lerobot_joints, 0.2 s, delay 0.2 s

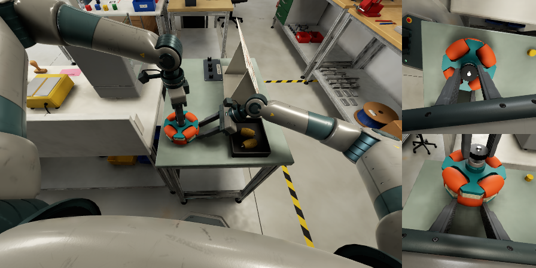R joints 59 31 -79 106 -92 47 -34, 518 73 25, -8 76 -64, 100 10 0, 55. L joints 103 36 -111 120 -87 73 -163, 511 154 110, 0 0 -100, 90 43 0, 39. Torso joints 758. Base. Head 8 56. Camera 126 11 590, 55 8 -83, 15 -99 0
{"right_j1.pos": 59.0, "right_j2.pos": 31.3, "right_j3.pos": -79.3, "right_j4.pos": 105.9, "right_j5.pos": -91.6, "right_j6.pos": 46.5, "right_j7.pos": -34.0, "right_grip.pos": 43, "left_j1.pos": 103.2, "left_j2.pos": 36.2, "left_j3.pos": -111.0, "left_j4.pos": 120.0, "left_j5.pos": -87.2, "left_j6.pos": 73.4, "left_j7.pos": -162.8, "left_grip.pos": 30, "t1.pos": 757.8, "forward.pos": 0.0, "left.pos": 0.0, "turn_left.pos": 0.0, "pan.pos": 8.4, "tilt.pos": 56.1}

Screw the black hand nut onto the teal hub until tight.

{"right_j1.pos": 59.0, "right_j2.pos": 31.4, "right_j3.pos": -79.3, "right_j4.pos": 106.0, "right_j5.pos": -91.6, "right_j6.pos": 46.6, "right_j7.pos": -33.9, "right_grip.pos": 35, "left_j1.pos": 103.9, "left_j2.pos": 36.1, "left_j3.pos": -111.9, "left_j4.pos": 120.1, "left_j5.pos": -86.9, "left_j6.pos": 72.8, "left_j7.pos": -140.0, "left_grip.pos": 39, "t1.pos": 756.7, "forward.pos": 0.0, "left.pos": 0.1, "turn_left.pos": 0.0, "pan.pos": 8.4, "tilt.pos": 56.0}
